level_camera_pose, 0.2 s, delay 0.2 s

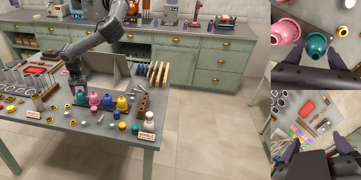R -856 258 1383, 0 100 0, -69 0 72, 94. L -345 677 890, 0 100 0, -100 0 -2, 68. Base. Camera 751, 0 59 81, 100 0 0
R286565596500600500431500572094 L414669473500600500400500498068 B500500500

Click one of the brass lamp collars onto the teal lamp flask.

L409654470500600500400500509048
